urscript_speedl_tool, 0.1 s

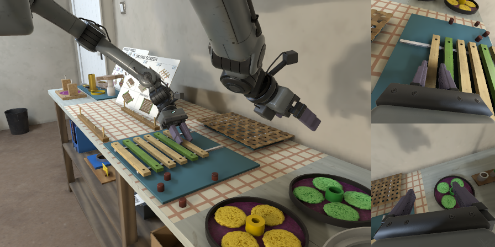R 264 210 637, 74 57 36, 44 0 -90, 94. L -6 385 916, 44 61 -65, -83 0 -56, 31. Base. Camera 418, 0 33 94, 100 0 0

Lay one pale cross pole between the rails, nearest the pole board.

speedl(in_tool([0.000, 0.000, 0.000, 0.00, 0.00, 0.00]), a=5) # right
rq_move(0) # right
speedl(in_tool([-0.002, -0.009, 0.002, 0.00, 0.00, 0.00]), a=5) # left
rq_move(171) # left
set_base([0.000, 0.000, 0.00])
